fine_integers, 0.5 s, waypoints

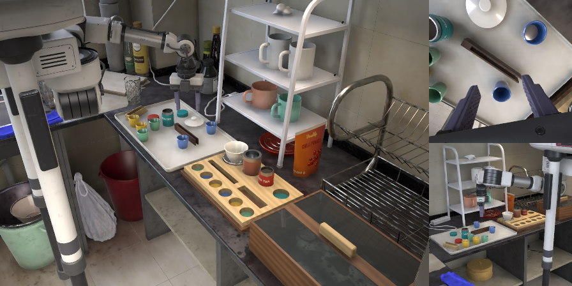R 662 200 133, 0 -1 -100, 77 -64 0, 59. Base. Camera 14 -985 784, 46 72 -51, 84 -54 -1
66222,20008,13297,28396,13333,-116,5947,0,0,0

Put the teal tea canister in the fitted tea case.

64902,33434,11160,28529,13114,-59,5947,-19,-14,1
